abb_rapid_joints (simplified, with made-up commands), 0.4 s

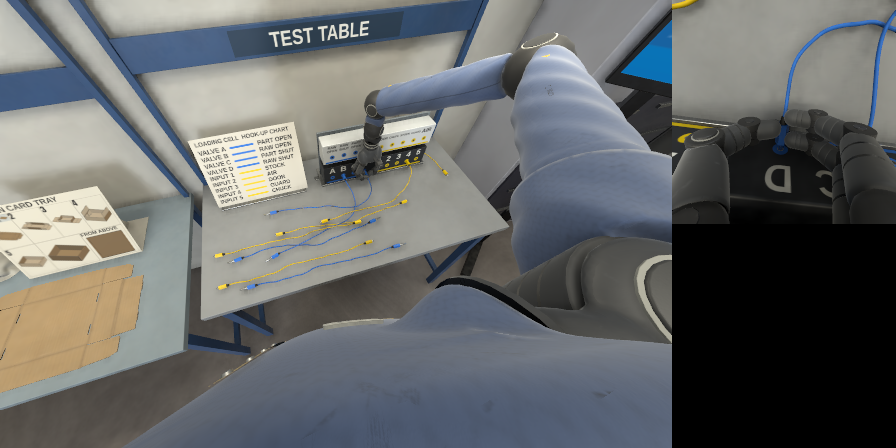R joints 88 43 -119 82 -60 1 37, 828 -399 46, 3 -2 -100, -7 100 -2, 3, tips 0 -15 160, 15 10 161, -15 12 162. Torso joints 889. Base. Head -17 57. Camera 120 -28 841, 51 -16 -84, -29 -96 0
MoveAbsJ [88.5,42.8,-118.7,82.4,-60.0,0.6,36.5], v10, fine, tool0;
g_MoveTo 3.1;
Set_thumb [0.0,-15.1,159.9];
Set_index [15.2,9.6,160.9];
Set_middle [-15.2,11.5,161.7];
Set_torso [889.1];
Set_base [0.0,0.0,0.0];
Set_head [-17.1,57.3];

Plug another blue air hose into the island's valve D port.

MoveAbsJ [88.3,42.2,-118.4,81.0,-58.6,-0.2,35.8], v40, fine, tool0;
g_MoveTo 0.0;
Set_thumb [0.0,8.5,142.8];
Set_index [15.2,-8.6,148.7];
Set_middle [-15.2,-10.5,148.5];
Set_head [-17.0,57.3];
